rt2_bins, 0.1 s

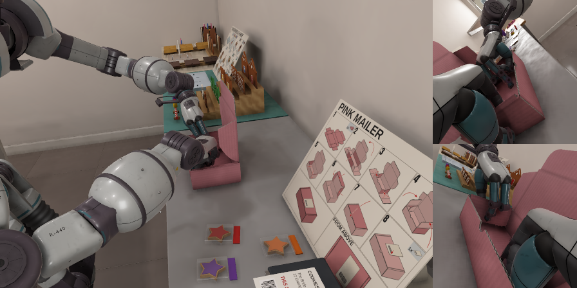R 584 -67 16, 13 32 -94, 55 76 34, 0, tips 30 55 99, 25 64 155, 8 54 93. L 585 73 35, 25 -25 -94, -12 95 -29, 14, tips 19 -31 153, 26 -68 151, 8 -64 89. Base. Camera 518 -1004 571, 10 89 -45, 99 -15 -9

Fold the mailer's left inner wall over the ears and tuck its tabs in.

0 128 128 128 128 128 128 255 128 128 128 129 127 128 128 128 128 128 128 128 128 128 128 255 128 128 128 128 128 128 128 128 128 128 128 128
